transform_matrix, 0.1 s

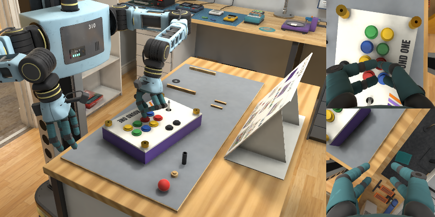R 454 -344 150, 14 14 -98, 71 -70 0, 44, tips 18 -30 131, 19 30 131, -19 30 131, -19 -30 131. L 461 -39 90, 3 -30 -95, -99 -10 0, 0, tips 1 -1 132, 19 -13 106, -19 -12 105, -19 13 106. Base. Camera 1081 -743 679, -52 68 -52, 78 63 3
right matrix: 0.685 0.715 0.141 0.454 0.700 -0.699 0.142 -0.344 0.201 0.001 -0.980 0.150; gripper: 0.044; thumb: 0.018 -0.030 0.131; index: 0.019 0.030 0.131; middle: -0.019 0.030 0.131; ring: -0.019 -0.030 0.131
left matrix: 0.095 -0.995 0.034 0.461 -0.949 -0.101 -0.299 -0.039 0.301 -0.004 -0.954 0.090; gripper: 0.000; thumb: 0.001 -0.001 0.132; index: 0.019 -0.013 0.106; middle: -0.019 -0.012 0.105; ring: -0.019 0.013 0.106
base: 0.000 0.000 0.000

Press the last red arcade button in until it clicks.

right matrix: 0.685 0.715 0.141 0.453 0.700 -0.700 0.142 -0.344 0.200 0.001 -0.980 0.150; ring: -0.019 -0.029 0.131
left matrix: 0.095 -0.995 0.030 0.460 -0.951 -0.100 -0.294 -0.035 0.295 -0.001 -0.955 0.080; thumb: 0.001 0.000 0.132; index: 0.019 -0.013 0.105; middle: -0.019 -0.013 0.105
